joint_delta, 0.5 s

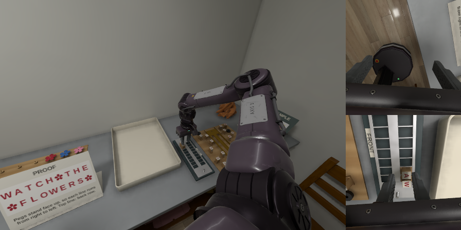R joints -44 112 11 88 -55 17 125, 422 -533 81, 0 0 -100, 36 93 0, 30. L joints 154 42 -147 113 -67 37 -172, 444 267 292, 0 0 -100, 67 -75 0, 110. Torso joints 738. Base. Camera 114 -67 666, 54 -61 -58, -75 -66 0

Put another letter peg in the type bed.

R850447182601472457237500 L499500499498500500498500 B500500500
